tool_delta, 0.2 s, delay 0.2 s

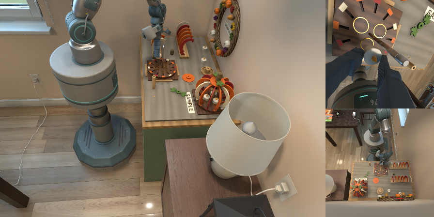R 12 790 1060, 3 94 -34, 8 -34 -94, 34. Base. Camera 1755, 5 77 63, 100 -6 0

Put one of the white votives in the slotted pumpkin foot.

R498477563501500499466 B500500500
